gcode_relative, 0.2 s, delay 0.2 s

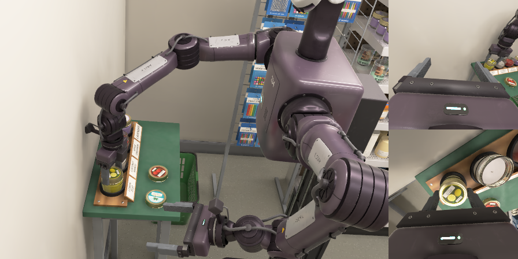R 557 -14 74, 0 0 -100, -34 -94 0, 68. L 382 324 252, 94 -22 -27, -22 -98 2, 110. Base. Camera 373 943 1003, -5 -80 -60, -99 -3 11

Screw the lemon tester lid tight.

T1 G91 G1 X-0.1 Y-0.3 Z0.3 A0.3 B0.1 C0.6 S82.8
T2 G91 G1 X0.5 Y0.2 Z-0.3
